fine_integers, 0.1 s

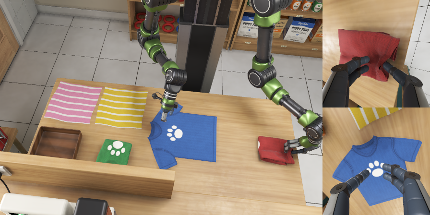R 336 -151 132, -1 0 -100, -94 34 0, 29, tips 0 -24 146, 12 22 147, -12 22 147. L 430 474 43, -3 -41 -91, 7 91 -42, 31, tips 0 25 146, 12 -23 147, -12 -24 147. Base. Camera 1111 -173 1356, -56 -1 -83, -7 100 4
33593,-15052,13201,17994,-25693,-37,2920,0,-2399,14560,1152,2214,14666,-1151,2248,14653,42961,47441,4347,-1149,-30543,6651,3092,0,2457,14557,1152,-2335,14672,-1151,-2356,14666,0,0,0

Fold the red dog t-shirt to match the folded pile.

33595,-15045,13200,17995,-25694,-42,2880,0,-2375,14555,1152,2226,14661,-1151,2249,14647,42963,47526,4367,-1150,-30562,6468,3174,0,2425,14540,1151,-2388,14677,-1151,-2411,14673,5,4,0
